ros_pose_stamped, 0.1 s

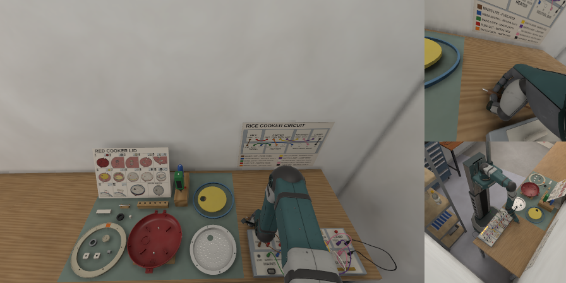R 553 31 -1, 20 36 -91, 88 -48 0, 0, tips 17 34 106, 19 55 108, 6 44 69. Base. Camera 24 182 1015, 74 8 -66, 10 -99 0
pose: {position: {x: 0.5532, y: 0.0311, z: -0.0011}, orientation: {x: -0.840, y: -0.500, z: -0.179, w: 0.106}}
gripper: {position: 0.0004}
thumb: {thumb_x: 0.0174, thumb_y: 0.0341, thumb_z: 0.1064}
index: {index_x: 0.0186, index_y: 0.0553, index_z: 0.1085}
middle: {middle_x: 0.0064, middle_y: 0.0437, middle_z: 0.0686}
base: {forward: 0.0000, left: 0.0000, turn_left: 0.000}

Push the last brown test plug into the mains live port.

pose: {position: {x: 0.5551, y: 0.0321, z: -0.0014}, orientation: {x: -0.844, y: -0.487, z: -0.194, w: 0.112}}
gripper: {position: 0.0000}
thumb: {thumb_x: 0.0174, thumb_y: 0.0363, thumb_z: 0.1054}
index: {index_x: 0.0187, index_y: 0.0527, index_z: 0.1072}
middle: {middle_x: 0.0063, middle_y: 0.0436, middle_z: 0.0684}
base: {forward: 0.0001, left: 0.0000, turn_left: 0.000}
